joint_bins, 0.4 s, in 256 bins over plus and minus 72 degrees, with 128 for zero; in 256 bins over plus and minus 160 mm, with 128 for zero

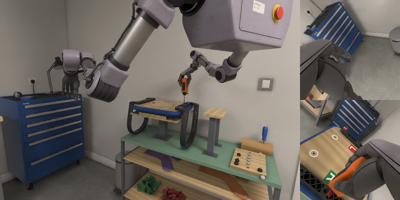R joints 40 20 78 40 -89 -37, 639 -357 1168, 1 -2 -100, 79 61 0, 34, tips 28 23 124, 23 73 126, 5 70 125, -12 66 120, -32 66 109. L joints 24 24 90 24 -77 0, 592 425 1121, 0 0 -100, -100 0 0, 96, tips 15 12 123, 26 -105 124, 5 -106 125, -16 -106 122, -40 -102 103. Torso joints 668. Base. Camera -349 486 1263, 86 -47 -17, -48 -88 2

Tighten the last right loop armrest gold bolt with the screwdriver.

132 129 130 130 122 128 47 122 128 129 128 128 128 128 128 128 128 128 128 128 128 128 128 128 128 128 128 128 255 128 128 128 128 128 128 128 128 128 128 128 128 128 128 128 128 128 128 128
